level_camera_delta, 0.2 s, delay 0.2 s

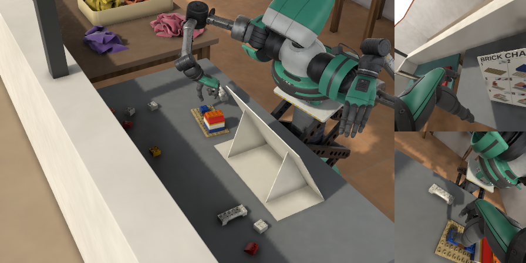R 51 1128 1619, -1 100 1, 95 0 31, 25, tips 15 19 124, 15 75 126, 6 43 73, -10 40 64, -22 40 57. L 449 852 1107, 0 100 0, 44 0 90, 96, tips 15 12 123, 21 -106 124, 4 -106 125, -13 -107 122, -28 -104 102. Base. Camera 1189, 0 63 78, 100 0 0

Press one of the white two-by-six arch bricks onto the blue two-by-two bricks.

R548485587499498498501t500501500i500500500m500500501r500500501l500500502 L499500500500500500500 B500500500
